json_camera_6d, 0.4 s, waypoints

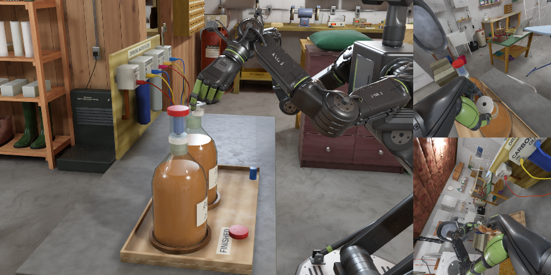R 166 -326 1424, 14 18 -97, -93 36 -7, 96, tips 15 -12 123, 21 106 124, 4 106 125, -13 107 122, -28 104 102. L -21 -88 1095, -37 80 48, 46 -28 84, 23, tips 14 -20 124, 15 -71 125, 6 -45 63, -10 -42 56, -22 -42 51. Camera 585, 1 -94 -34
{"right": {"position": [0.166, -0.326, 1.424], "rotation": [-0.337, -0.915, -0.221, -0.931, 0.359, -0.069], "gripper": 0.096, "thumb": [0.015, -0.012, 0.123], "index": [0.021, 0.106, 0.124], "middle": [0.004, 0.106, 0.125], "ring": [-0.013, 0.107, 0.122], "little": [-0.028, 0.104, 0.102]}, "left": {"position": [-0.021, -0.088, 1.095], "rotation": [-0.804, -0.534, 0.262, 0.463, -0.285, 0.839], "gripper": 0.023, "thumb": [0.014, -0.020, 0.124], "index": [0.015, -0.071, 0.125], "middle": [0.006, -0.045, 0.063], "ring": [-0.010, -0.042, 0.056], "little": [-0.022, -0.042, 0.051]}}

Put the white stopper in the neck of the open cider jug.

{"right": {"position": [0.165, -0.326, 1.423], "rotation": [-0.336, -0.916, -0.221, -0.931, 0.359, -0.070], "gripper": 0.096, "thumb": [0.015, -0.012, 0.123], "index": [0.021, 0.106, 0.124], "middle": [0.004, 0.106, 0.125], "ring": [-0.013, 0.107, 0.122], "little": [-0.028, 0.104, 0.102]}, "left": {"position": [-0.033, -0.084, 1.103], "rotation": [-0.808, -0.525, 0.266, 0.462, -0.285, 0.840], "gripper": 0.008, "thumb": [0.016, -0.037, 0.121], "index": [0.017, -0.054, 0.121], "middle": [0.006, -0.045, 0.063], "ring": [-0.011, -0.043, 0.056], "little": [-0.021, -0.041, 0.051]}}
